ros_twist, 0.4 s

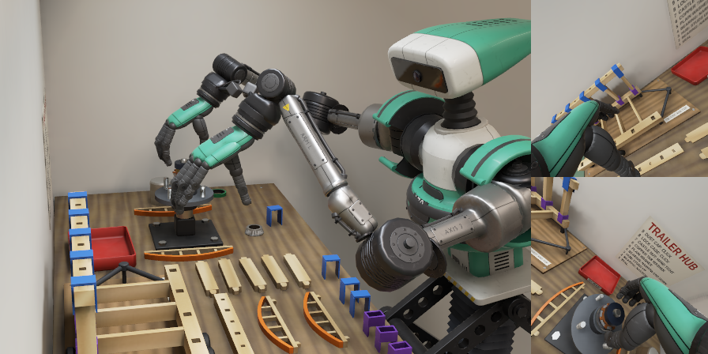R 565 -308 1046, 2 1 -100, 100 8 2, 60, tips 15 8 125, 21 84 125, 4 83 125, -12 84 121, -27 82 111. L 583 110 1094, 0 0 -100, -100 0 0, 96, tips 15 12 123, 21 -106 124, 4 -106 125, -13 -107 122, -28 -104 102. Base. Camera 819 1328 1541, -25 -92 -31, -97 25 2

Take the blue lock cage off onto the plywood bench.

right_twist: {linear: {x: 0.000, y: 0.000, z: -0.014}, angular: {x: 0.00, y: -0.02, z: 0.00}}
right_gripper: {position: 0.043}
right_thumb: {thumb_x: 0.001, thumb_y: 0.019, thumb_z: -0.001}
right_index: {index_x: 0.000, index_y: -0.010, index_z: -0.001}
right_middle: {middle_x: 0.000, middle_y: -0.006, middle_z: -0.001}
right_ring: {ring_x: 0.000, ring_y: 0.000, ring_z: 0.000}
right_little: {little_x: 0.000, little_y: 0.007, little_z: 0.000}
left_twist: {linear: {x: 0.000, y: 0.000, z: 0.000}, angular: {x: 0.00, y: 0.00, z: 0.00}}
left_gripper: {position: 0.096}
left_thumb: {thumb_x: 0.000, thumb_y: 0.000, thumb_z: 0.000}
left_index: {index_x: 0.000, index_y: 0.000, index_z: 0.000}
left_middle: {middle_x: 0.000, middle_y: 0.000, middle_z: 0.000}
left_ring: {ring_x: 0.000, ring_y: 0.000, ring_z: 0.000}
left_little: {little_x: 0.000, little_y: 0.000, little_z: 0.000}
cmd_vel: {linear: {x: 0.000, y: 0.000}, angular: {z: 0.000}}
